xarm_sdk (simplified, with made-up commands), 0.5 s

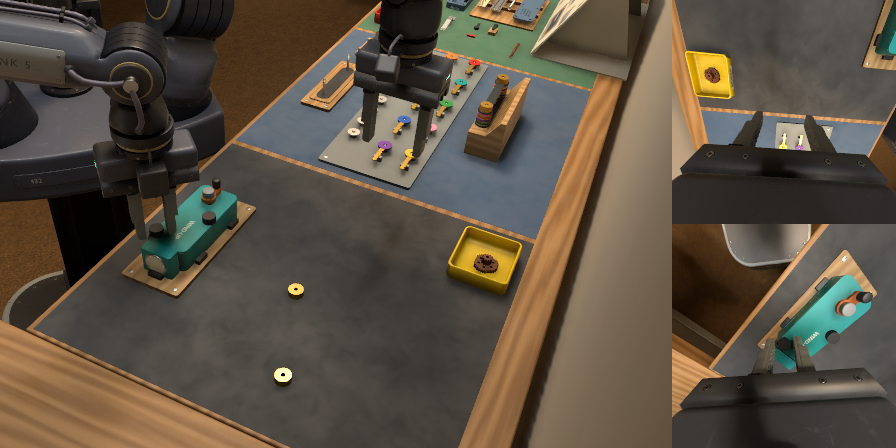R 434 56 56, 0 0 -100, 2 100 0, 26. L 451 372 133, 0 0 -100, -74 -67 0, 60. Base. Camera 1118 -32 643, -68 34 -65, 39 92 7
right.set_servo_cartesian([433.5, 55.8, 55.7, -180.0, 0.2, 179.1])
right.set_gripper_position(200)
left.set_servo_cartesian([450.7, 372.5, 132.7, -179.8, 0.0, -48.0])
left.set_gripper_position(462)
base.move(0.0, 0.0, 0.0)

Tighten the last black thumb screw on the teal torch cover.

right.set_servo_cartesian([433.3, 56.5, 56.3, -180.0, 0.4, 166.9])
right.set_gripper_position(77)
left.set_servo_cartesian([450.4, 372.4, 132.5, -179.8, 0.0, -48.0])
base.move(0.0, -0.1, 0.0)
